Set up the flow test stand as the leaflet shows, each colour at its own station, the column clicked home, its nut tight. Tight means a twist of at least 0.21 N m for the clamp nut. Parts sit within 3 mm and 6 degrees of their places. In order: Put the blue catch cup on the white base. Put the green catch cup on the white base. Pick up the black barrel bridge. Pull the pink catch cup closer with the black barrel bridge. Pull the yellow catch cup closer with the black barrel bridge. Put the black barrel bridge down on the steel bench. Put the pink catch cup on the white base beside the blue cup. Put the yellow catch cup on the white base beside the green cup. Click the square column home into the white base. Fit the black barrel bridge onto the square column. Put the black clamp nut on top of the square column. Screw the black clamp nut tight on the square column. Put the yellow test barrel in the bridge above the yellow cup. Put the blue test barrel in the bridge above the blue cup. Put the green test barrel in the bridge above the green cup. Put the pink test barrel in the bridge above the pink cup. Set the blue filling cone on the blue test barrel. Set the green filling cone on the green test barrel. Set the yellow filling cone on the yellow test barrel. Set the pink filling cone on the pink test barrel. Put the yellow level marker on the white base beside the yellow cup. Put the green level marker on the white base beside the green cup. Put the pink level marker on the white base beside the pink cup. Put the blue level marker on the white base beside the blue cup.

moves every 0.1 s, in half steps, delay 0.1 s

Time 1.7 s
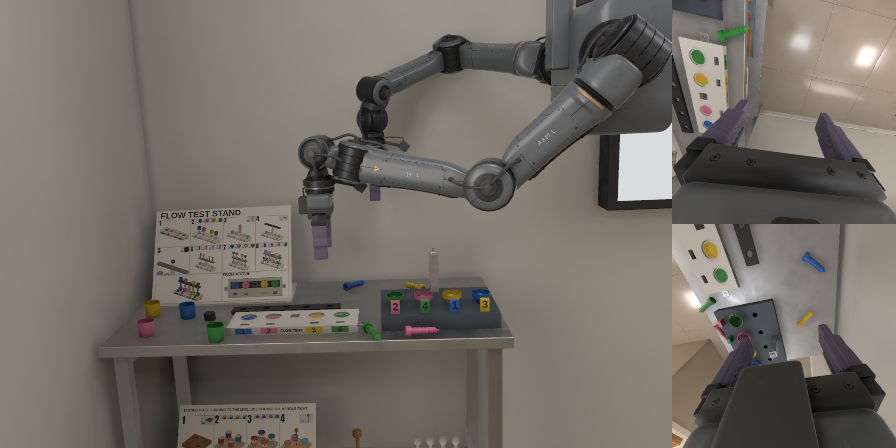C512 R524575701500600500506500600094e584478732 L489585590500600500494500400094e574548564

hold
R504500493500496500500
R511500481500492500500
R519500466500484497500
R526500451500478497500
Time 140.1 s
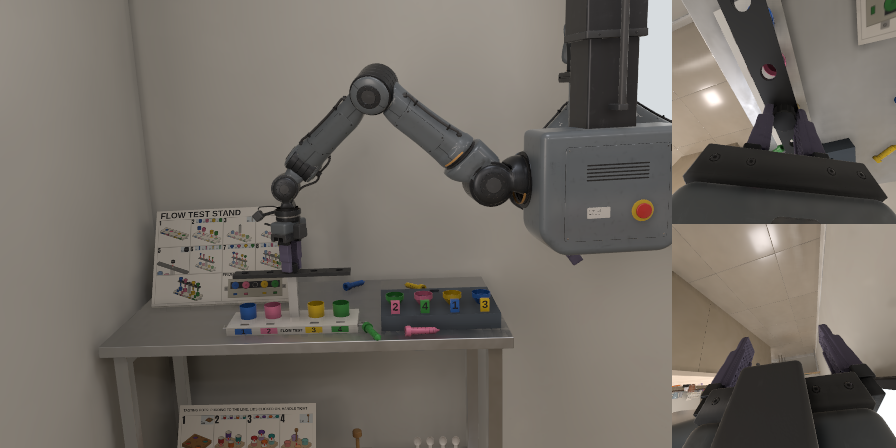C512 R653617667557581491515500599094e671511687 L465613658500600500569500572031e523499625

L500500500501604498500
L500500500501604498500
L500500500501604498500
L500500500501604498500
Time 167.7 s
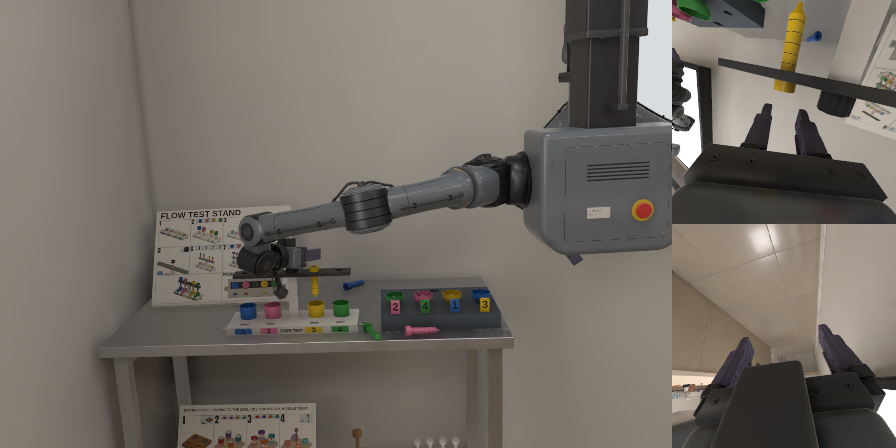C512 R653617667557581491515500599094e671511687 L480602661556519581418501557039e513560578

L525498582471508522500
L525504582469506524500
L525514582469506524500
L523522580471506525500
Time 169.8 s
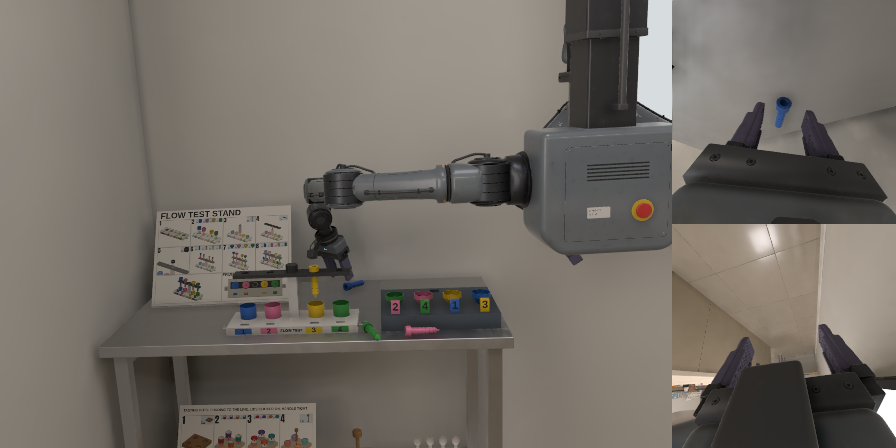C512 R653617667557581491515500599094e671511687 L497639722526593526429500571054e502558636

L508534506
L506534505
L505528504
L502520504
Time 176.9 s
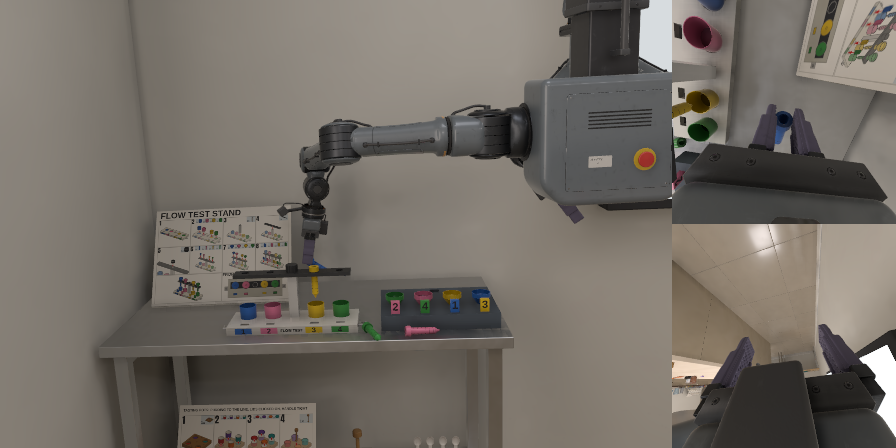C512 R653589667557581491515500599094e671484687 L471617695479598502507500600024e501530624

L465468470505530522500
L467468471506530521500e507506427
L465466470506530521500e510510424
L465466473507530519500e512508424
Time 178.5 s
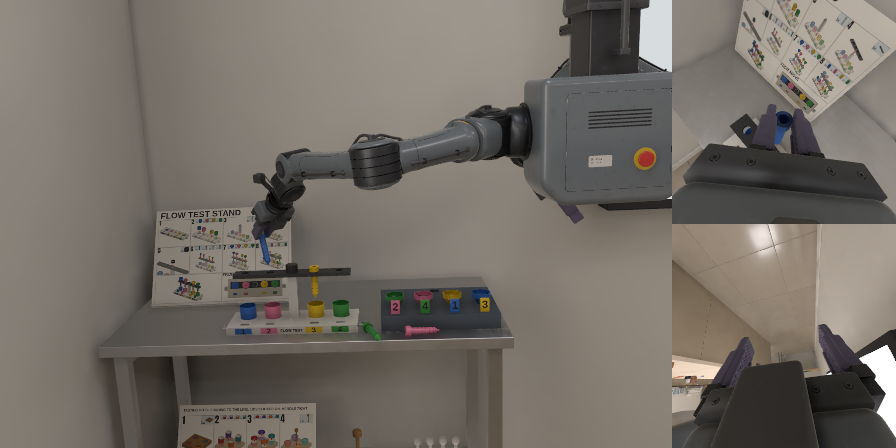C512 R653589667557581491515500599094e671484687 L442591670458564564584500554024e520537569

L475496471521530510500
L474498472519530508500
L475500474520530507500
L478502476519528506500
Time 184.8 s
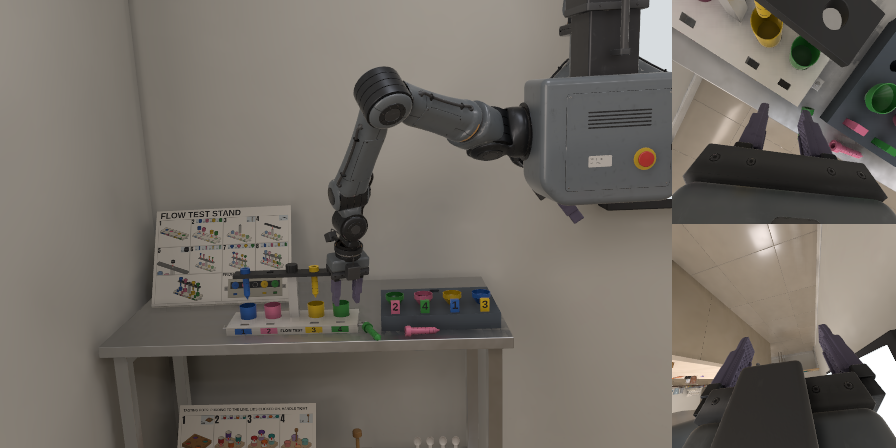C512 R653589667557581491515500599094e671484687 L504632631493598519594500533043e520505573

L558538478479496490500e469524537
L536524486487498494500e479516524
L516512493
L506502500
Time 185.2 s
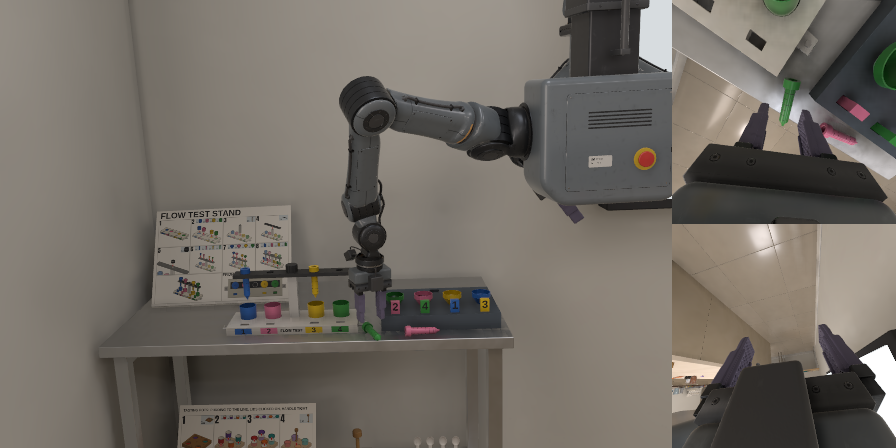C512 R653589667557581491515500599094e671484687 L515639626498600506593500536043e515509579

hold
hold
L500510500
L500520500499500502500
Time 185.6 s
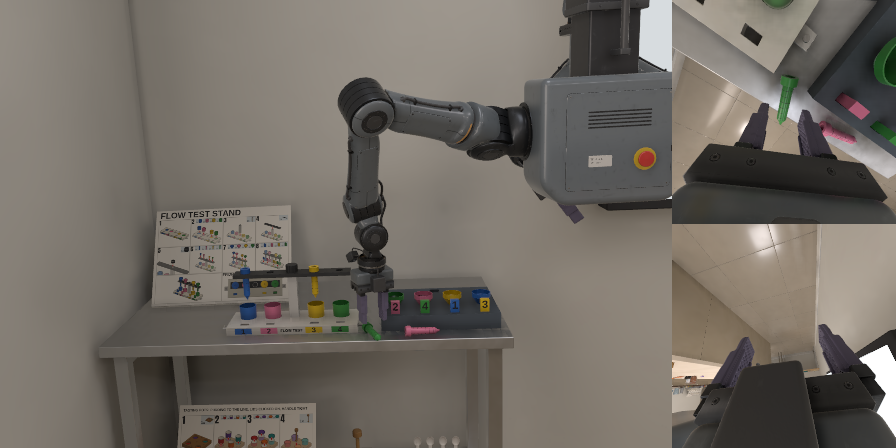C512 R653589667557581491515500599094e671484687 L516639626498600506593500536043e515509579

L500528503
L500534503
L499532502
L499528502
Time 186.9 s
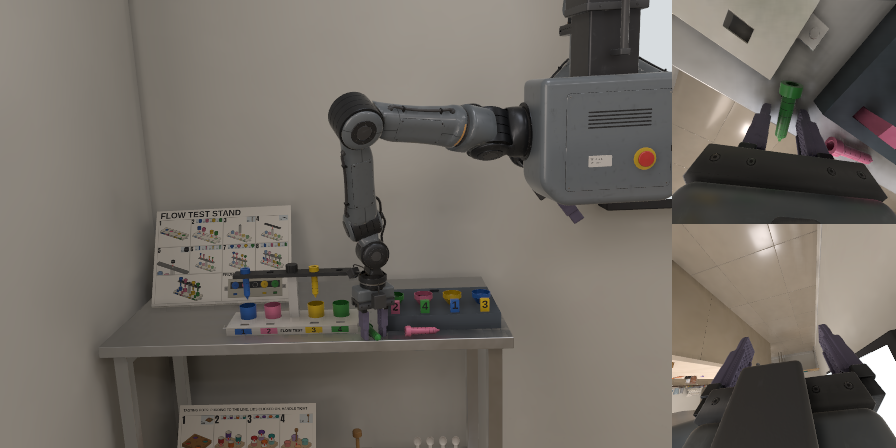C512 R653589667557581491515500599094e671484687 L516650627498600505593500536023e510515586

hold
hold
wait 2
L500494500e505500491
L500484500e509496487
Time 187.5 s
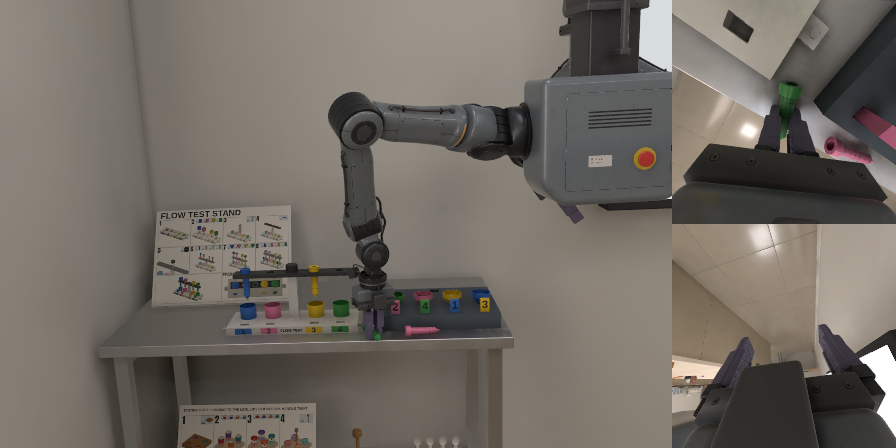C512 R653589667557581491515500599094e671484687 L516650627498600505593500536015e510515585

L499470504500502500500e511484483
L500456513500504500500e513478485
L500448534500508500500e508482494
L499446557498512499500e498492509
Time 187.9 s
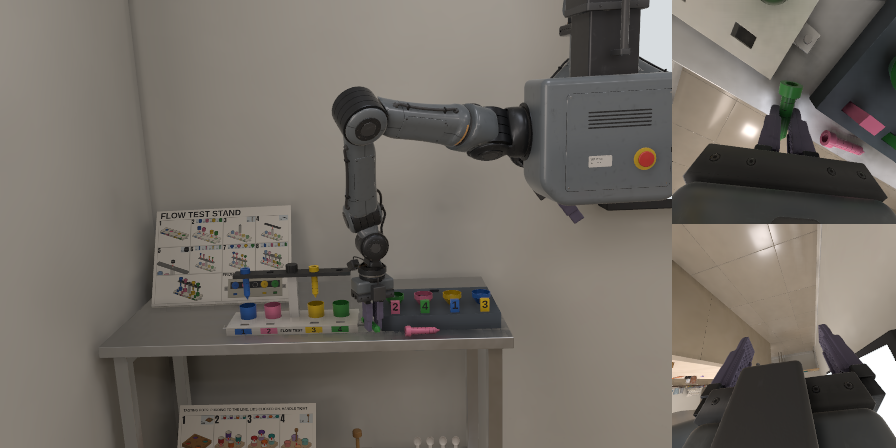C512 R653589667557581491515500599094e671484687 L516642629498600505594501533015e513511582

L497456581498518499500e483508533
L498468598500522500500e471522552
L497478608500524500500e466532568
L499486609500524500500e466538574
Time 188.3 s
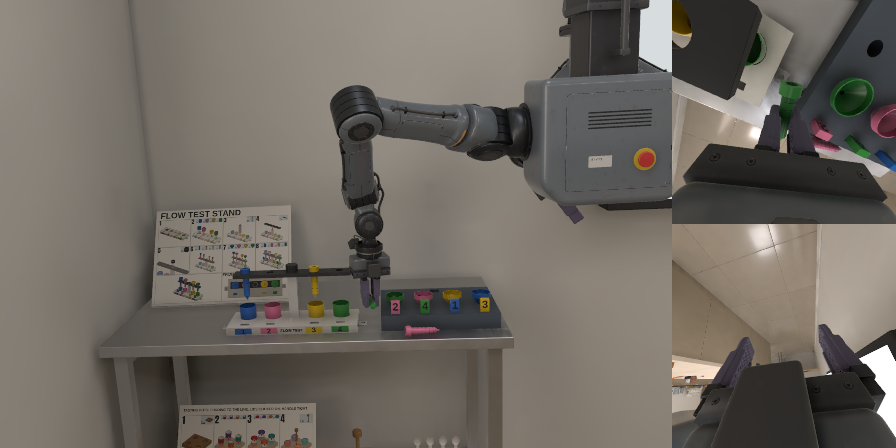C512 R653589667557581491515500599094e671484687 L515633647499600505598500520015e508514592

L497494608500524500500e469542579
L497502608500524500500e474544583
L499518607502522501500
L499532599500522503500
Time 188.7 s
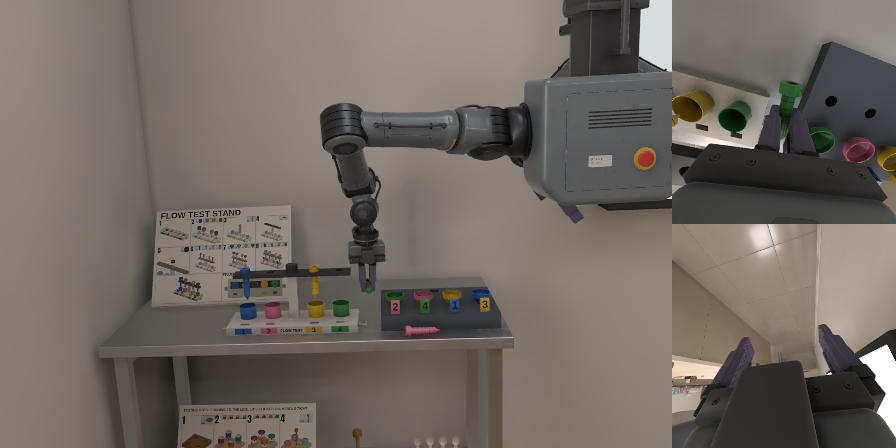C512 R653589667557581491515500599094e671484687 L514633671500600505600500501015e502524610

L499544591500520500500
L498550580500518500500
L498540558502514501500
L500526537502508501500
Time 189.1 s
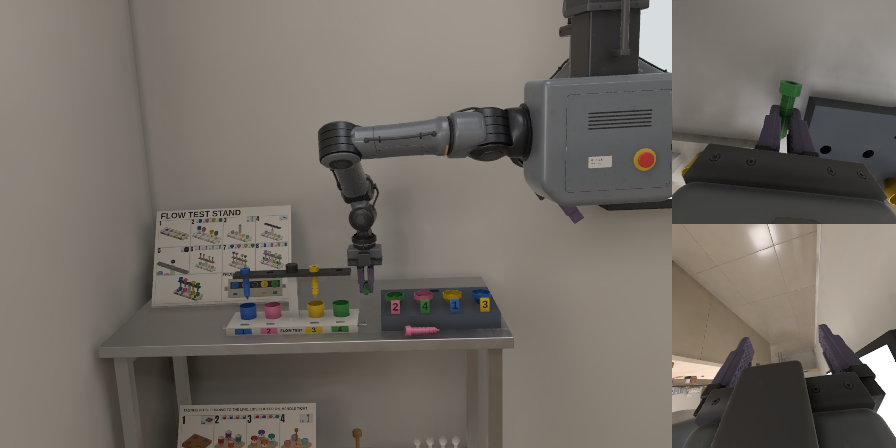C512 R653589667557581491515500599094e671484687 L514642690501600505599500487015e501533628

L499512517500504500500
hold
hold
hold
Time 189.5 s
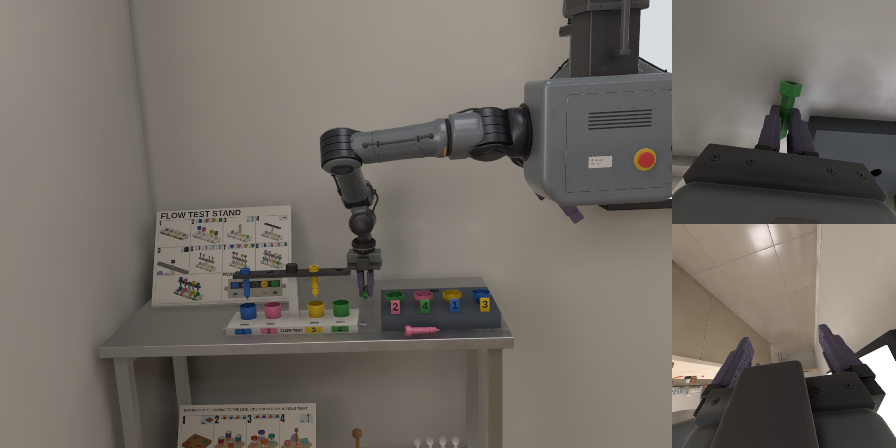C512 R653589667557581491515500599094e671484687 L514645694501600505599500484015e501534630

L500506500
L500514500
L500522497
L500524497
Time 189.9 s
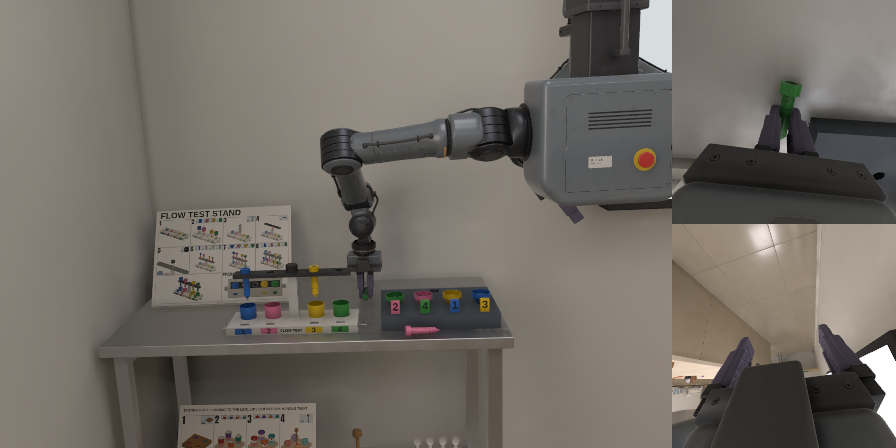C512 R653589667557581491515500599094e671484687 L514648694501600505599500484015e502535631

L500518500
L500508500
L500506500
hold
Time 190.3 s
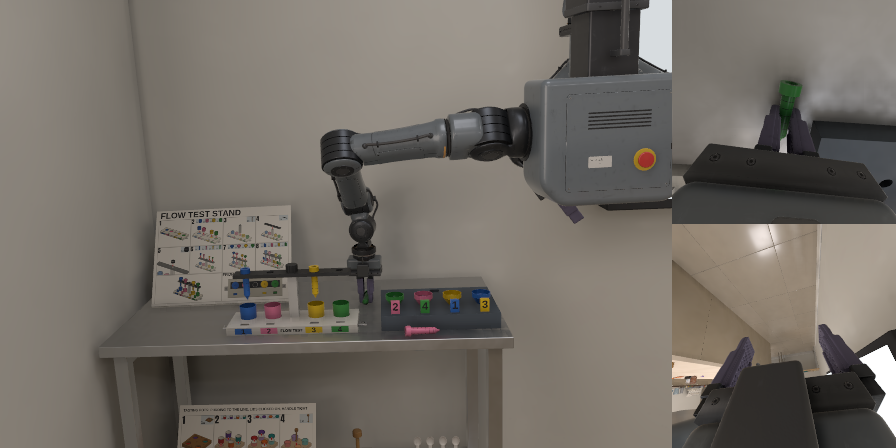C512 R653589667557581491515500599094e671484687 L514649693501600506599500484015e502536631

hold
L500500500500500500500
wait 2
L502500501
L502500501500500500517
hold
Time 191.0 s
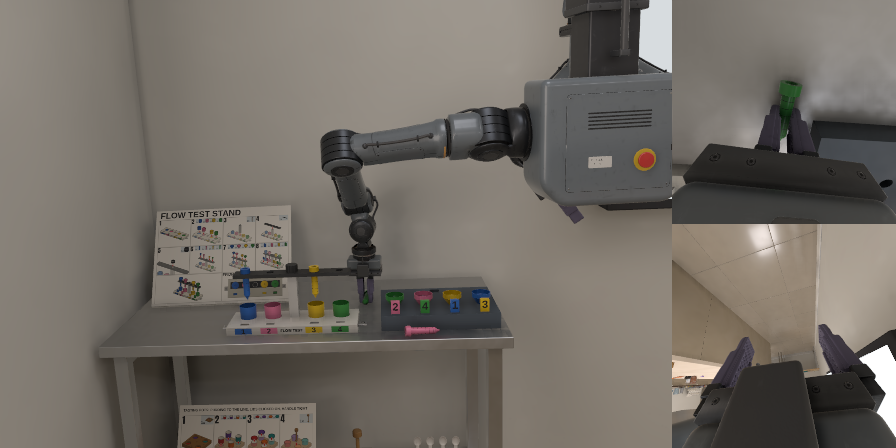C512 R653589667557581491515500599094e671484687 L514649693501600506599500484015e502536631

hold
hold
hold
hold
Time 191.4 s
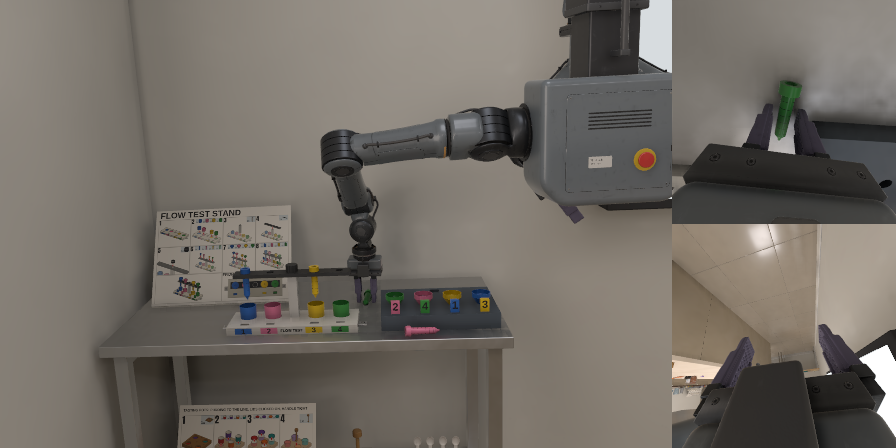C512 R653589667557581491515500599094e671484687 L514649694501600506599500484032e502536631

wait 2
L500492500
L500482500
L499464504499500502500
L501452511497500500522
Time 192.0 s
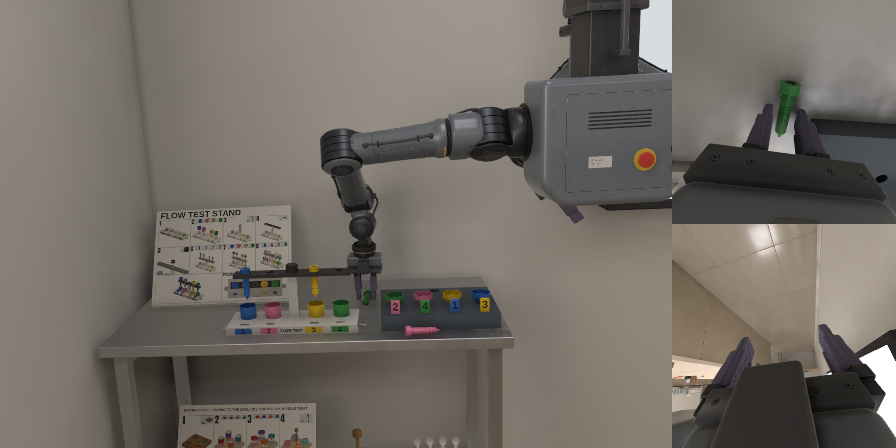C512 R653589667557581491515500599094e671484687 L514645694500600505599500484032e501535630

L507460532494500500500
L510478550493502502500
L513496553494502500500
L509506539494502500500
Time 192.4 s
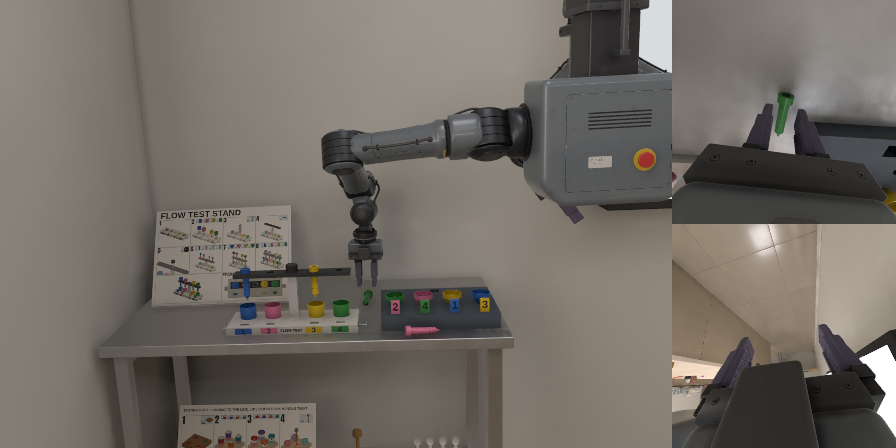C512 R653589667557581491515500599094e671484687 L516640703500600502599500483045e503537638

L503506518
L500502506
hold
hold
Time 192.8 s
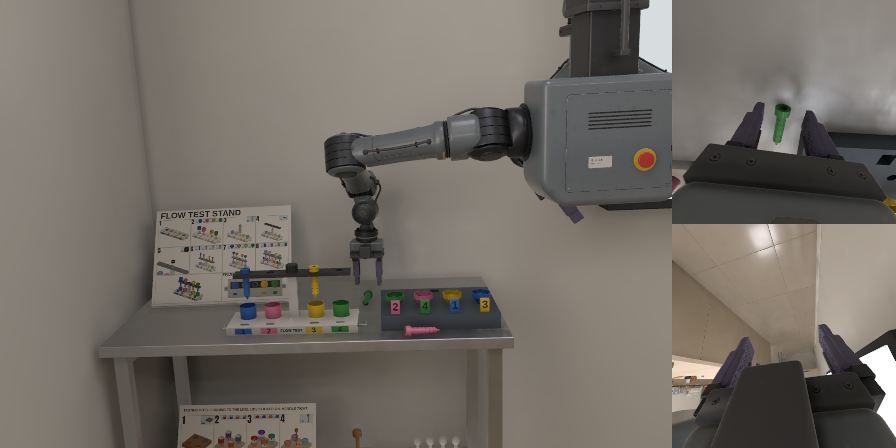C512 R653589667557581491515500599094e671484687 L516640705500600500598500482054e504538641

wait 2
L500508500
L499518502500498500500
L499526502
L500530500501498498500
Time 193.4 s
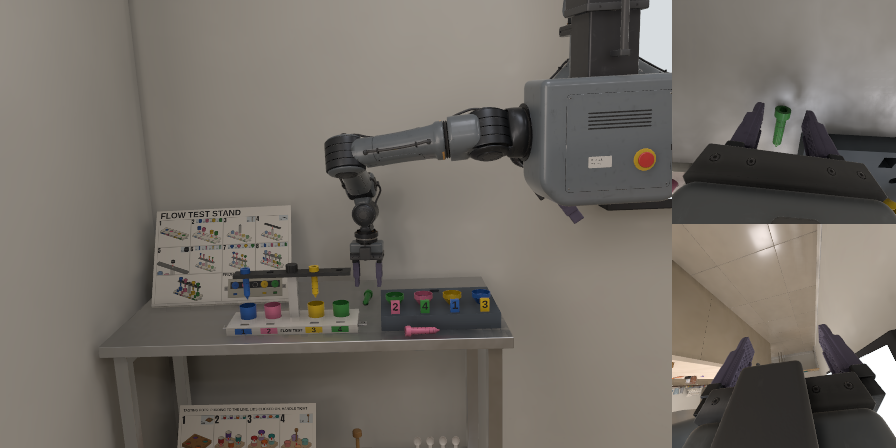C512 R653589667557581491515500599094e671484687 L516643706500600500599500483054e504540642

L500530500
L500528500
L500520500
L500512500
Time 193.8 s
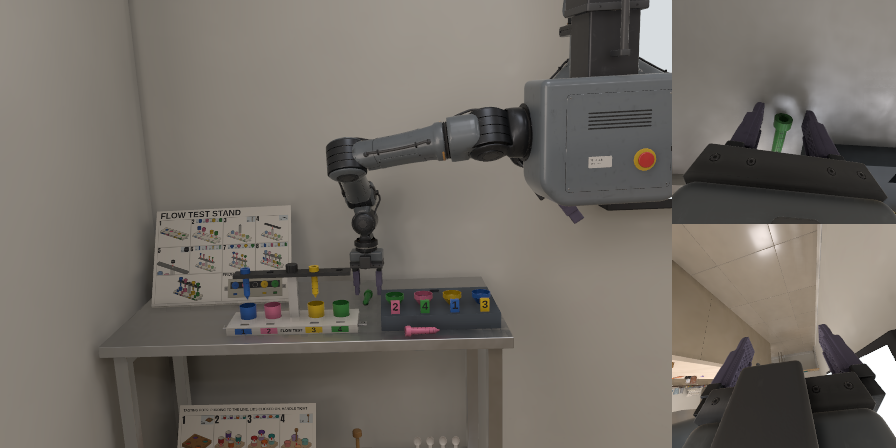C512 R653589667557581491515500599094e671484687 L516649706500600500599500484054e505542643

hold
hold
L500500500500500500466
hold
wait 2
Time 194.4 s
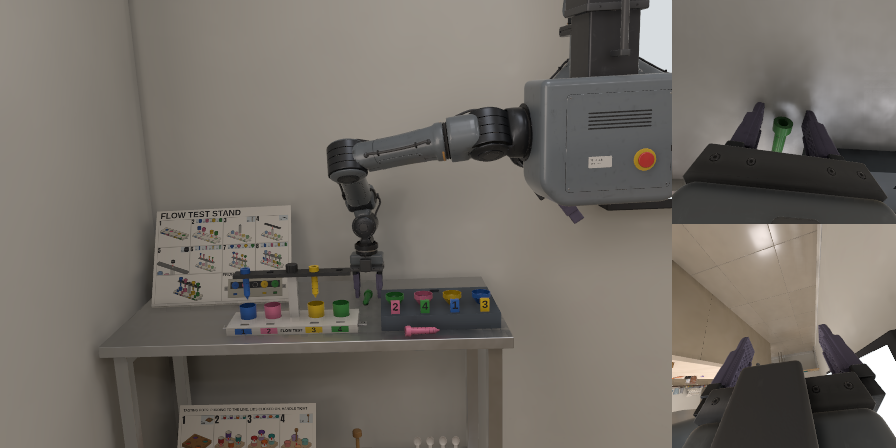C512 R653589667557581491515500599094e671484687 L516650706500600501599500484054e505542644

hold
hold
hold
hold
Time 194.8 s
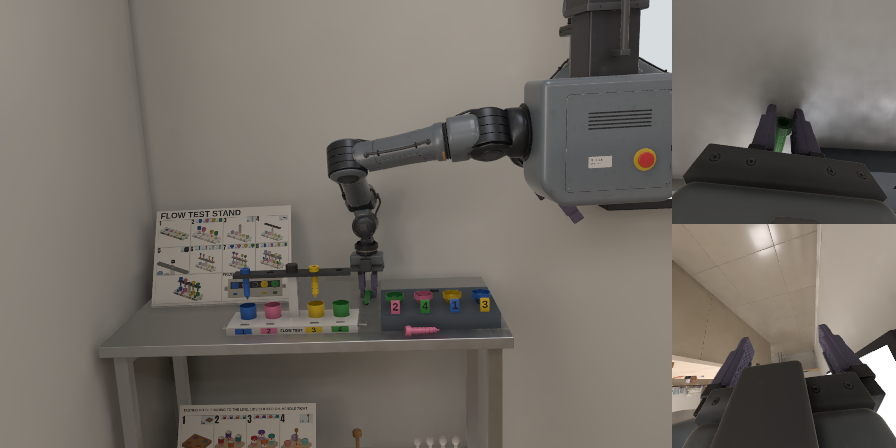C512 R653589667557581491515500599094e671484687 L516650706500600501599500484024e505542644

hold
L500500500500500500495
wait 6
L500494500
L500486500
L497472497503500500500
L495460493507502498500
L493450484517504496500
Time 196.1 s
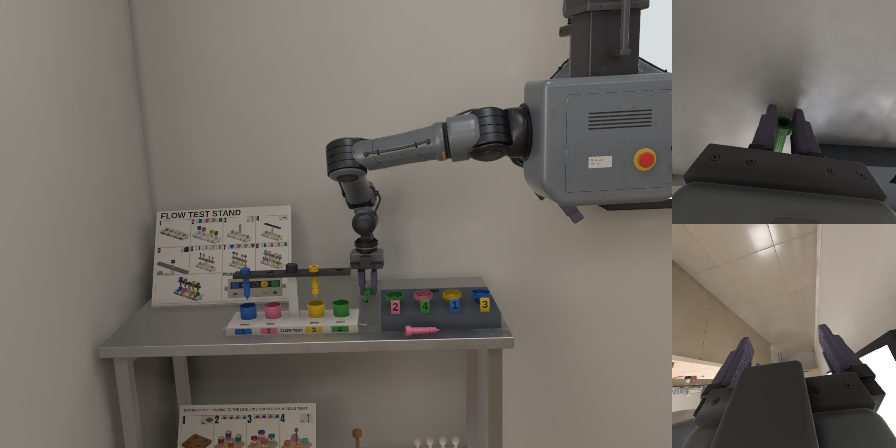C512 R653589667557581491515500599094e671484687 L516646705501600502599500483024e503539640

L490442475525506495500
L485436469529508493500
L485434466533510492500
L485432466535510490500e507442380
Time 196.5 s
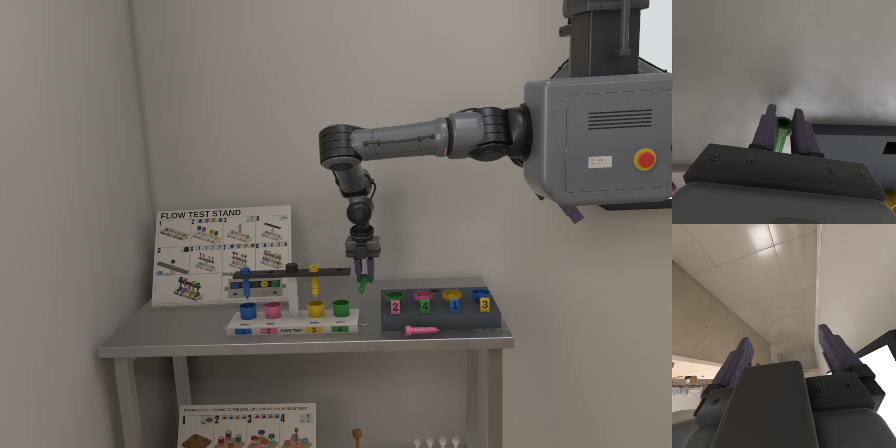C512 R653589667557581491515500599094e671484687 L513633700505598521598500478024e501527617

L486432464535510490500e519448385
L487432466535510490500e528452390
L486432464533510489500
L485428466534510487500
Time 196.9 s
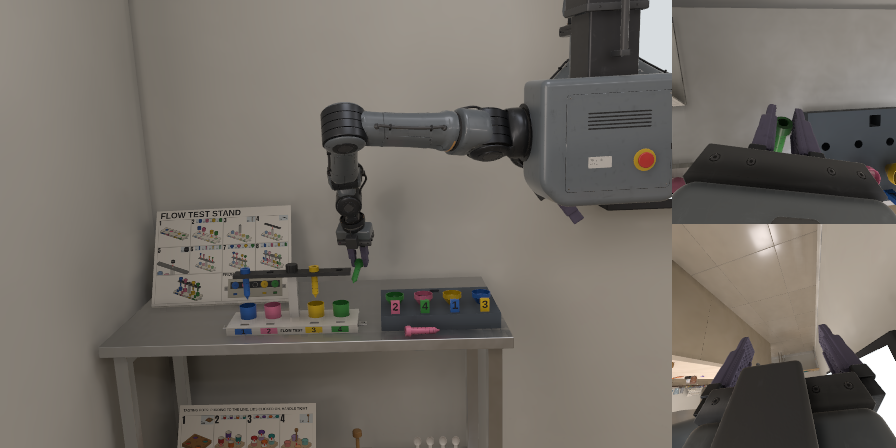C512 R653589667557581491516500599094e671484687 L510617692513588545596500471024e507516593

L484430463534510487500
L486432461534510487500e545484420
L486434461533510486500e543496429
L484444463533510486500e538504440
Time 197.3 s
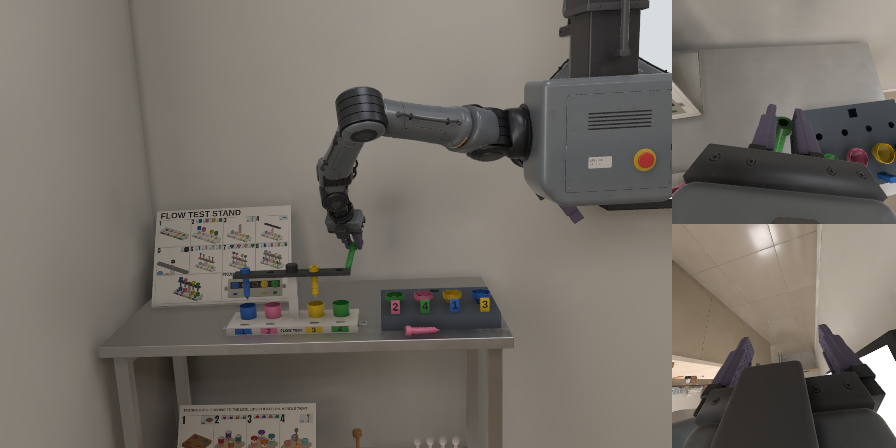C512 R653589667557581491515500599094e671484687 L507602684525572564593500464024e517512576

L484456463533510486500e532512451
L486468461531510485500e524524463
L486478461531510485500
L487486460531510485500
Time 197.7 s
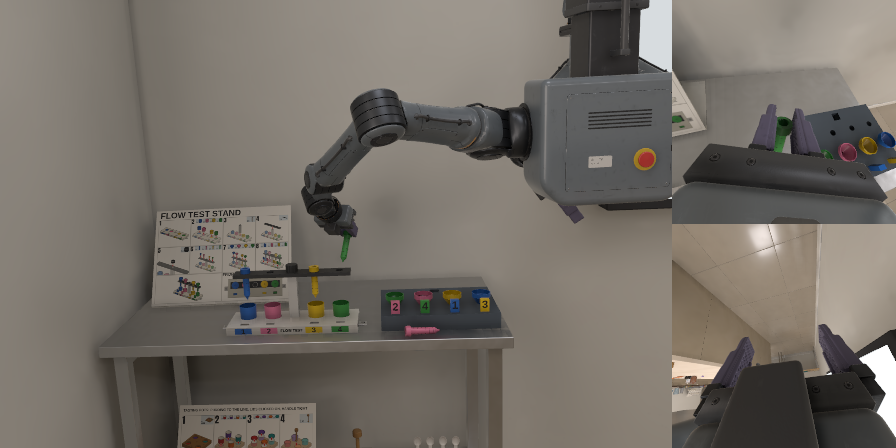C512 R653589667557581491515500599094e671484687 L504593676535554576591500458024e521514568

L485488459531510482500
L485490459531510482500
L485492459530510483500
L486496461528508482500
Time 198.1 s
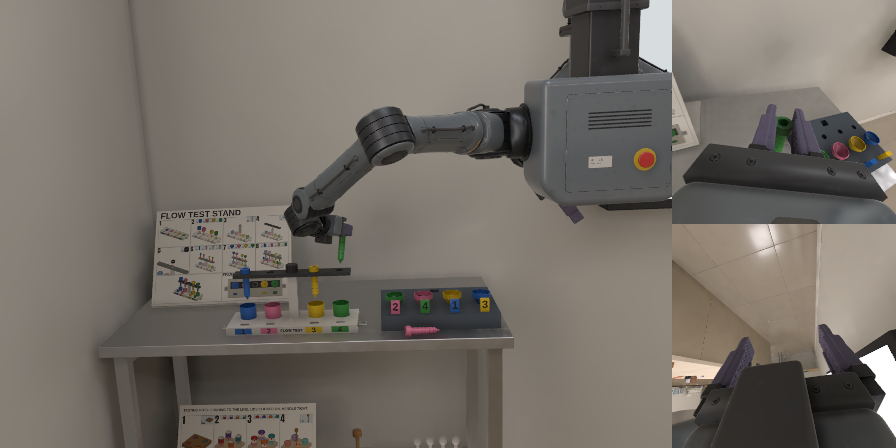C512 R653589667557581491515500599094e671484687 L500590666548527584587500450024e524527563

L486498464527508484500
L491502474520508488500
L496502483512504492500
L498502493
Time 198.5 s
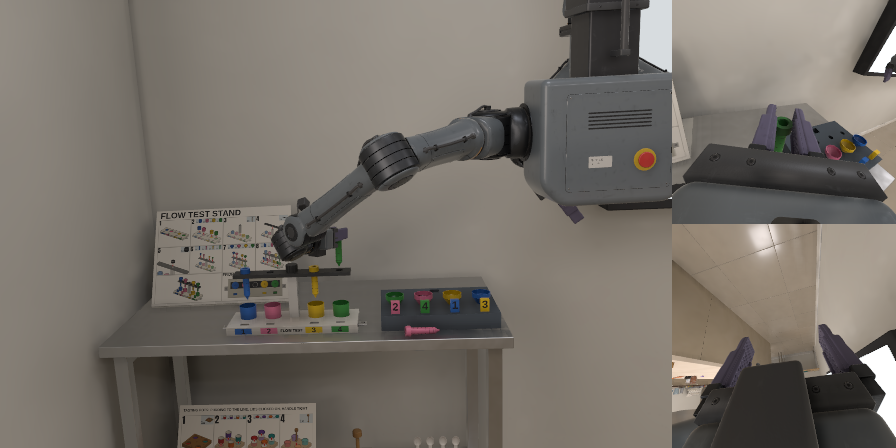C512 R653589667557581491515500599094e671484687 L498590659555507584584500445024e525537563

hold
L500500500500502500500
hold
hold
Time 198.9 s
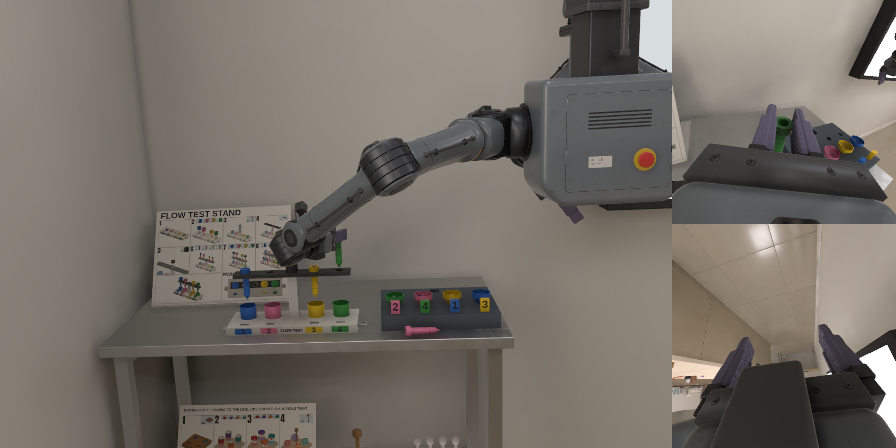C512 R653589667557581491515500599094e671484687 L498590658555505583583500445024e525537564

L500508500
L500514500
L500520500
L499526502
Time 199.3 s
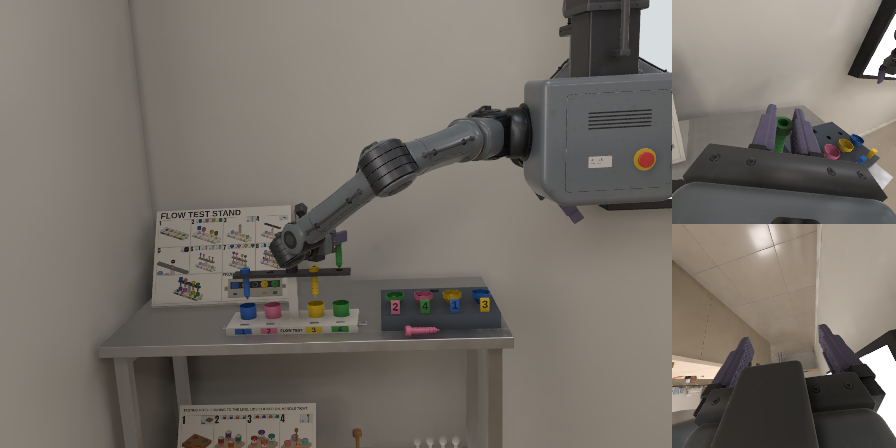C512 R653589667557581491515500599094e671484687 L498592658555505583583500445024e524538564

L499526502
L500524500
L500530500
L500532500
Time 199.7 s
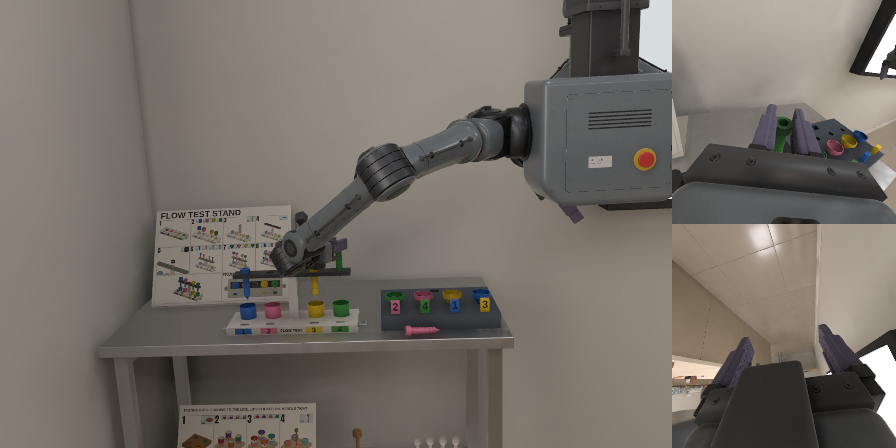C512 R653589667557581491515500599094e671484687 L498598658555505583583500445024e523541567

L500528500
L500520500
L500510500
hold
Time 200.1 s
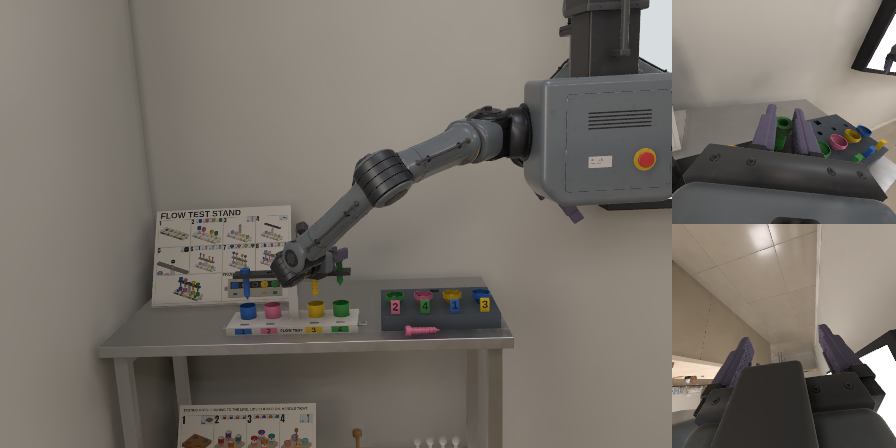C512 R653589667557581491515500599094e671484687 L498604658555505583583500445024e522544568

L500500500
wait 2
L500504500
L500510500498500499500
L500518500
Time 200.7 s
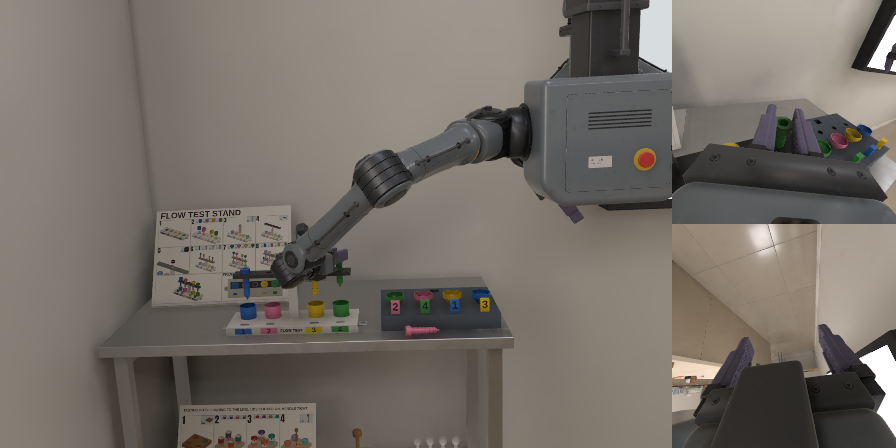C512 R653589667557581491515500599094e671484687 L498604658555505583583500445024e522544569

L500522500
L500522500
L500520500
L500514500
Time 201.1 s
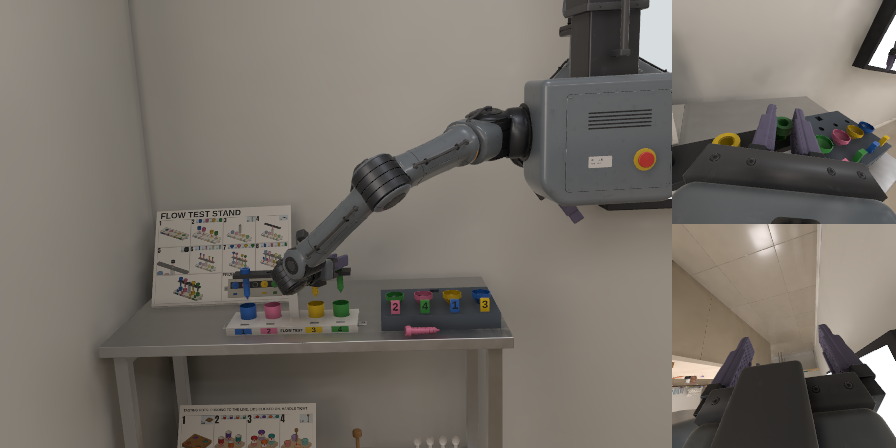C512 R653589667557581491515500599094e671484687 L498609658555505583583499445024e521547570

L500510500
hold
hold
hold
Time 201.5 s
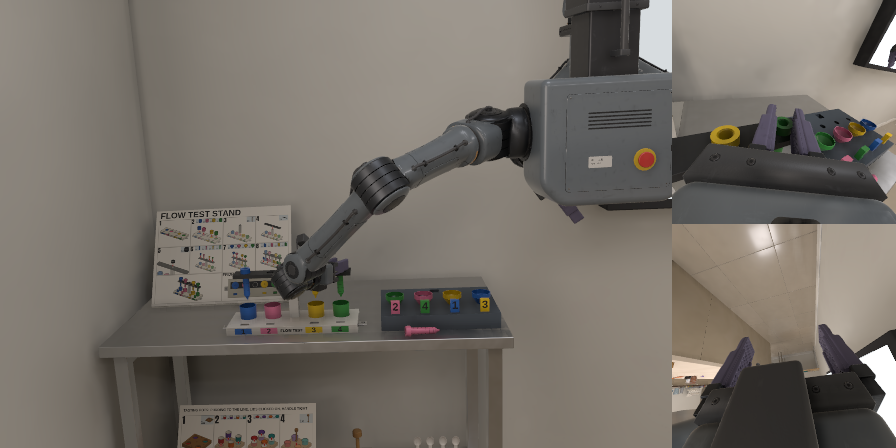C512 R653589667557581491515500599094e671484687 L498610658555505583583499445024e521547571

L500502500500500500519
hold
hold
hold
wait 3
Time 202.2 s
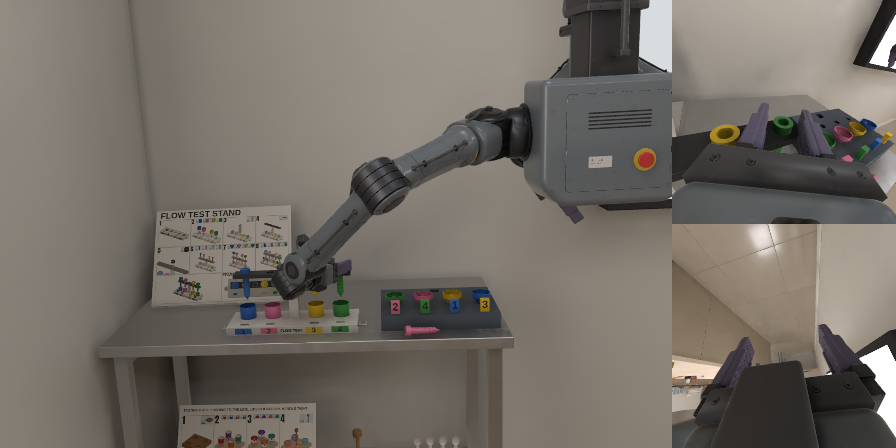C512 R653589667557581491515500599094e671484687 L498611658555505583583499445043e521547571

hold
L495492493
L490486487
L485478477499498502500
L485472471496494502495
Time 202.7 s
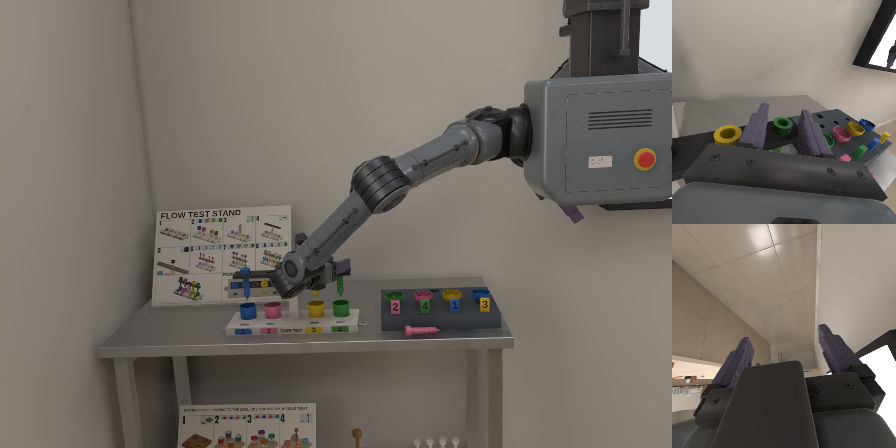C512 R653589667557581491515500599094e671484687 L496609656555505583583499445043e521545569

L491478474490488505500
L498488480486480507500
L505496488484474510500
L509504492480472512500e540458456
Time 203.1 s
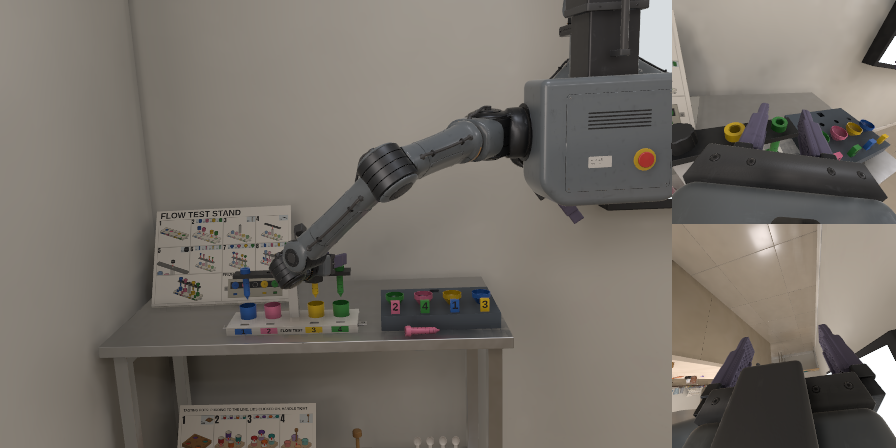C512 R653589667557581491515500599094e671484687 L495605651545515588589499455039e527537561

L512510492477472509500e543460458
L511512491477472509500e537454466
L511512491476472506500e528440479
L511512491478470505500e516438490
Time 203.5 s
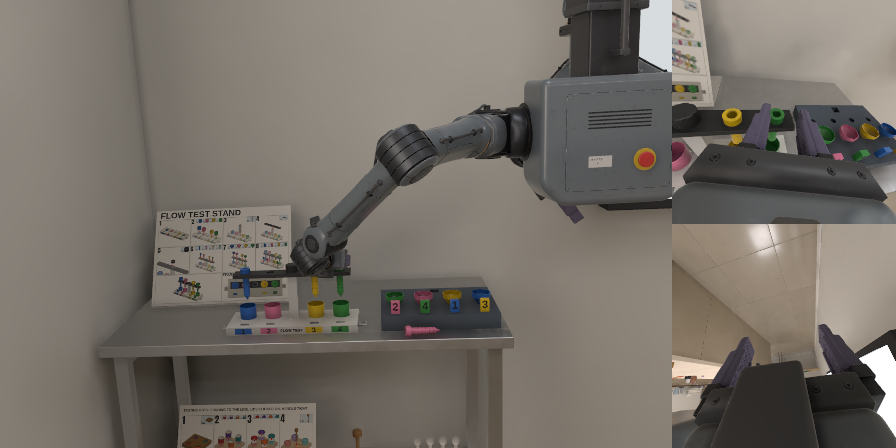C512 R653589667557581491515500599094e671484687 L497606650526531591596500473038e534529555

L512514489476470503500e514434496
L513516488475470502500e506436505
L512516489476472500500e501440511
L510518488476472500500e488442524
